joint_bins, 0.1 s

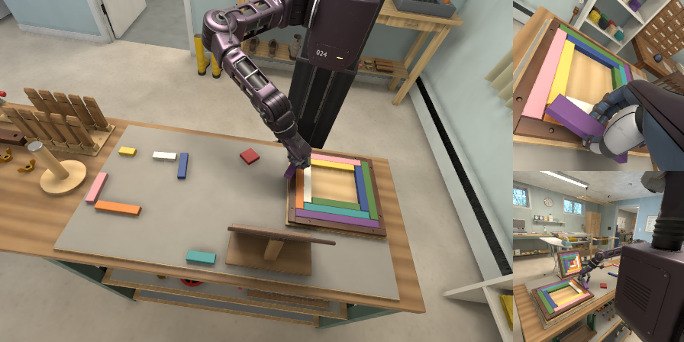R joints 91 33 -108 97 104 -38 -23, 485 -2 79, -2 0 -100, 22 98 0, 18, tips 12 23 105, 20 54 106, 5 55 105, -8 35 47, -18 35 43. Torso joints 650. Base. Camera 984 -17 665, -58 -12 -81, -32 94 9

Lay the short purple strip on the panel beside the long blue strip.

123 113 135 115 132 121 118 11 128 128 128 128 128 128 128 128 128 128 128 128 128 128 128 129 128 128 128
